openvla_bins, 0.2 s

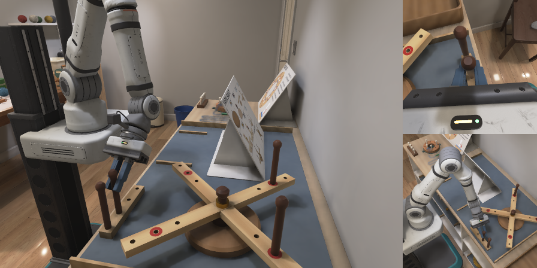R -217 129 640, -26 90 -34, -93 -14 35, 15. Base. Camera 480, -1 -92 -39

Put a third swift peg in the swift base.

128 121 125 128 128 128 15 128 128 128
